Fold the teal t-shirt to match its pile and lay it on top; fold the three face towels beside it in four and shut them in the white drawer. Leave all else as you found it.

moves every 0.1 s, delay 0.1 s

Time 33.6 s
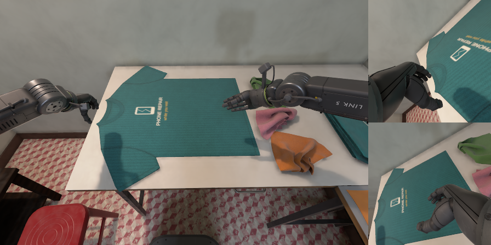C551 R535601354407537503528566570056t513505605i518574606m503574605r490575602l477576591e617547281 L417618355500600500501500400057t513495605i518426605m503426605r490425602l477424591e378561267 E500552

R488451530444557583500e499511502
R506459537439558585500
R521473539435558587500
R534490537433558588500
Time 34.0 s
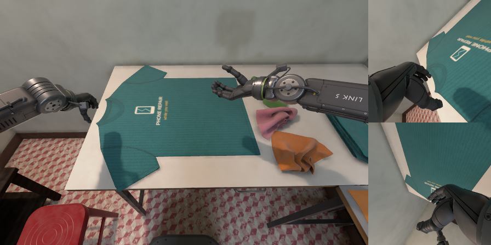C551 R532582366430471565469595509056t513505605i518574606m503574605r490575602l477576591e617549281 L417617355501600500501500400057t513495605i518426605m503426605r490425602l477424591e378561267 E500552

R543508530434558587500e500513500
R547523521436558585500e500510500
R547535510440558581500 Le501497503
R545543499444559576500
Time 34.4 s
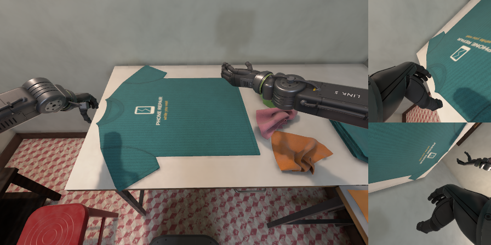C551 R549586378509509599403524506056t513505605i518574606m503574605r490575602l477576591e617554281 L417617355501600500501500400057t513495605i518426605m503426605r490425602l477424591e378561267 E500552

R542546488449558569500
R537546478453557560500
R531542472458554551500
R524537468463549542500
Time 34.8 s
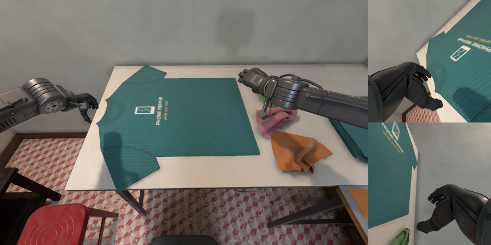C551 R563604373528578556433474570056t513505605i518574606m503574605r490575602l477576591e617558280 L417618355501600500501500400057t513495605i518426605m503426605r490425602l477424591e378560267 E500552

R518531467468543534500
R513524469472536527500
R509517474478528520500
R505511480484520514500
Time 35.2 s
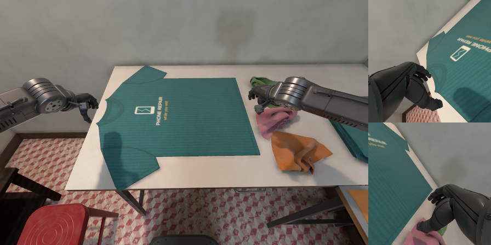C551 R569615361509599512484489598056t513505605i518574606m503574605r490575602l477576591e618560277 L417618355501600500501500400057t513495605i518426605m503426605r490425602l477424591e378560267 E500552

R502506487490512508500
hold
hold
hold
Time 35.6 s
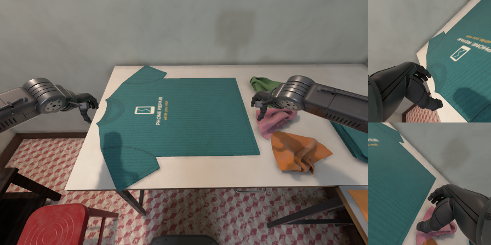C551 R569617357500600500499500600056t513505605i518574606m503574605r490575602l477576591e619560277 L417618355501600500501500400057t513495605i518426605m503426605r490425602l477424591e378560267 E500552

R501507499 L501507499
R501516499 L501515499
R501527499 L502527499500500501500
R501536500 L502536499
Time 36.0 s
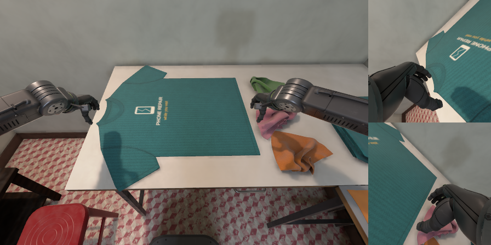C551 R569621357500600500499500600056t513505605i518574606m503574605r490575602l477576591e619561277 L417621355500600500501500400057t513495605i518426605m503426605r490425602l477424591e379561268 E500552

R502541499 L503541500
R502544499 L502543499
R502544499 L503544499501500500500
R502543499 L503543499
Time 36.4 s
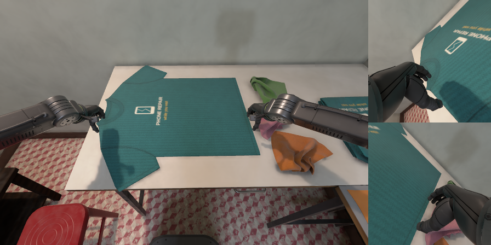C551 R570635357500600500499500600056t513505605i518574606m503574605r490575602l477576591e617566278 L418635355500600499501499400057t513495605i518426605m503426605r490425602l477424591e380566270 E500552

R501536499 L503537499
R501528499 L502528499
R501517499 L501517499
R500508499
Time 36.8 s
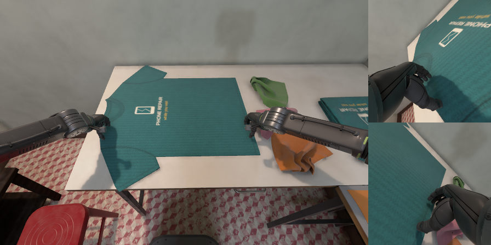C551 R570647357500600500499500600056t513505605i518574606m503574605r490575602l477576591e615572279 L418647355500600500501500400057t513495605i518426605m503426605r490425602l477424591e383572272 E500552

hold
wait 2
R500500499
R500501499 L500501499
R500502499 L500502499
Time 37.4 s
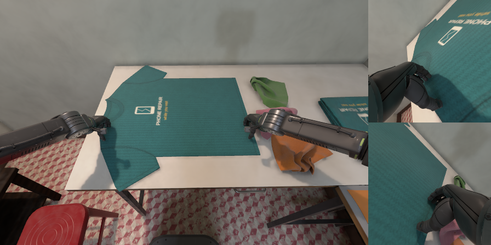C551 R570648357500600500499500600056t513505605i518574606m503574605r490575602l477576591e614573279 L418648355500600500501500400057t513495605i518426605m503426605r490425602l477424591e383573272 E500552

R500502499 L501503499
R500503499 L501503499
R500503499 L501503499
R500503499 L500503499
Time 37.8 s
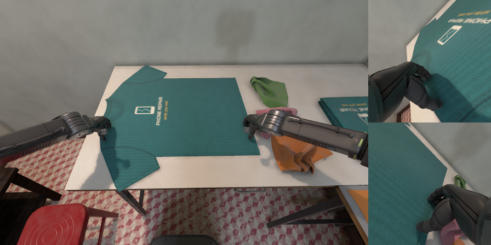C551 R570649357500600500499500600056t513505605i518574606m503574605r490575602l477576591e614574279 L418649355500600500501500400057t513495605i518426605m503426605r490425602l477424591e384573272 E500552

R500503499 L500503499
R500503499 L500503499
R500503499
Lt500501500
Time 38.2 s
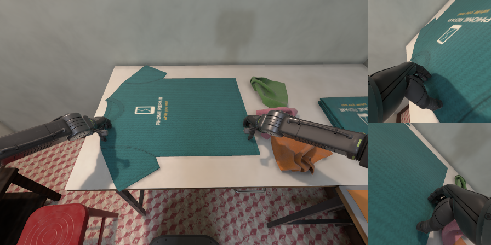C551 R570650357500600500499500600056t513505605i518574606m503574605r490575602l477576591e613574280 L418650355500600500501500400057t513495605i518426605m503426605r490425602l477424591e384574273 E500552

Rt500499500
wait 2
Rt500504500i500496500m500495500r500495500l500495500 Lt500496500i500505500m500505500r500505500l500505500
hold
Ri500496500m500495500r500495500l499496500 Li500505500m500505500r500505500l499504500
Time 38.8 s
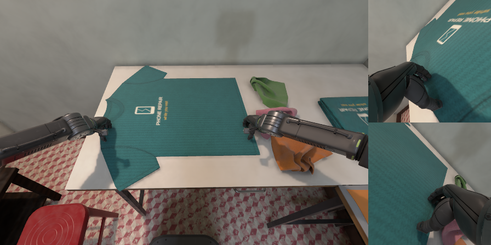C551 R570650357500600500499500600055t513505605i518573605m503573605r490572602l478572592e613574280 L418650356500600501501501400055t513495605i518428605m503428605r490428602l478428592e384574273 E500552

Rt500505500i500495500m500495500r500495500l499496500 Lt500495500i500505500m500505500r500505500l499504500
Rm500495500r500495500l500495500 Li500505500m500505500r500505500l500505500
Rt500505500i500495500m500495500r500495500l500495500 Lt500495500i500505500m500505500r500505500l500505500
Rt500505500i500495500m500495500r500495500l500495500 Lt500495500i500505500m500505500r500505500l500505500
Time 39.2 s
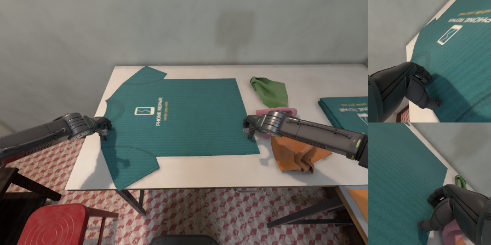C551 R570650357500600500499500600047t512508605i517569605m503567605r490566602l477566592e613574280 L419650356500600501501501400047t512492604i518433605m503433605r490434602l477433592e384574273 E500552

Rt500505500i500495500r500495500l500495500 Lt500495500i500505500m500504500r500505500l500505500
Rt500505500i500495500m500496500r500495500l500495500 Lt500495500i500505500m500504500r500505500l500505500
Rt500505500i500495500m500496500r500495500l500495500 Lt500495500i500505500m500504500r500505500l500505500
Rt500505500i500495500m500496500r500495500l500495500 L499503499t500495500i500505500m500504500r500505500l500505500
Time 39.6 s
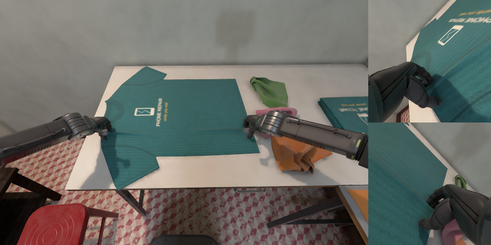C551 R570650357500600500499500600039t512512605i517565605m503563605r490560602l477560592e613574280 L419650356500600500501500400039t512489605i518437605m503438605r490440602l477440592e384574273 E500552

Rt500505500i500495500m500496500r500495500l500495500 Lt500495500i500505500m500504500r500505500l500505500
Rt500505500i500495500m500496501r500495500l500495500 Lt500494500i500505500m500504500r500505500l500505500
Rt500506500i500495500m500496501r500495500l500495500 L500502499t500494500i500505500m500504500r500505500l500505500
Rt500506500i500494500m500495500r500494500l500495500 Lt500494500i500505500m500504500r500505500l500505500
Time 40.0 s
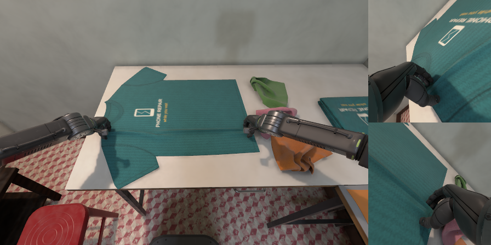C551 R570650357500600500499500600030t512516605i517560605m503559605r490554602l476554592e613574280 L418650356500600501501501400030t513485605i518442605m503442605r490447602l477446592e384574273 E500552

Rt500506500i500494500m500495500r500494500l500495500 L500503499t500494500i500506500m500504501r500505500l500505500
Rt500506500i500494500m500495500r500494500l501494500 Lt500494500i500506500m500504501r500505500l500505500
Rt500507500i500494500m500495500r500494500l501494500 Lt500493500i500506500m500505500r500505500l500506500
Rt500507500i500494500m500495500r500494500l500494500 L499502499t500493500i500506500m500506500r500506500l501506500
